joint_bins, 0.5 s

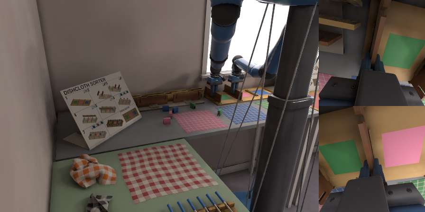R joints 8 21 76 1 -96 -5, 558 -282 51, 0 1 -100, -6 -100 -1, 12. L joints -34 46 32 0 -78 31, 567 -115 51, 0 0 -100, -5 -100 0, 12. Torso joints 740. Base. Camera -790 868 629, 85 -36 -38, -39 -92 0

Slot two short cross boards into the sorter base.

128 129 127 128 128 128 0 128 128 128 128 128 128 1 128 128 128 128
